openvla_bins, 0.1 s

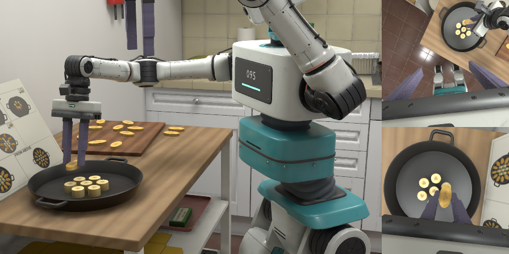R -320 93 1474, -6 100 5, -94 -8 32, 33. L -122 -190 1288, 1 97 26, -37 -24 90, 128. Base. Camera 556, -1 -97 -26

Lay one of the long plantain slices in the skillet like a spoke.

128 134 111 128 129 128 58 128 128 128 128 128 128 255 128 128 128
